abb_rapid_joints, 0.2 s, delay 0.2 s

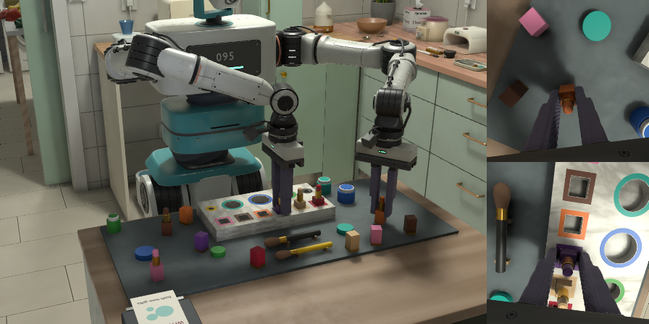R joints 106 4 -114 85 -71 69 -15, 445 24 51, 0 0 -100, -100 1 0, 33. L joints 91 39 -97 81 92 -84 -12, 539 236 42, 0 0 -100, -81 -59 0, 22. Torso joints 305. Base. Camera 1631 -549 698, -86 35 -38, 38 93 -1
T_ROB_R: MoveAbsJ [106.2,4.1,-114.0,85.5,-70.8,69.3,-15.1], vmax, fine, tool0;
T_ROB_R: g_MoveTo 32.7;
T_ROB_L: MoveAbsJ [90.9,39.2,-96.7,81.2,91.6,-83.7,-12.2], vmax, fine, tool0;
T_ROB_L: g_MoveTo 21.6;
Set_torso [305.4];
Set_base [0.0,0.0,0.0];

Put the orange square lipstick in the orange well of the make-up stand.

T_ROB_R: MoveAbsJ [107.1,4.4,-113.3,85.7,-70.1,70.2,-15.2], vmax, fine, tool0;
T_ROB_L: MoveAbsJ [91.5,39.3,-96.2,81.4,92.0,-84.6,-12.1], vmax, fine, tool0;
T_ROB_L: g_MoveTo 10.9;
Set_base [-0.1,0.0,0.0];
